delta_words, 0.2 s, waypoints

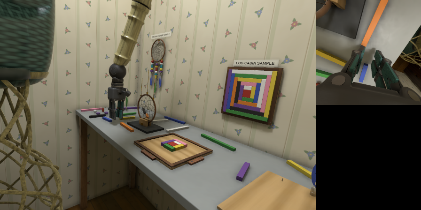R -205 237 886, 0 100 0, -70 0 -71, 29. Camera 289, 1 18 98, 100 -8 0

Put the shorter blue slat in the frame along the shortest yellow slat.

R left 45 down 2 away 40 ccw 1
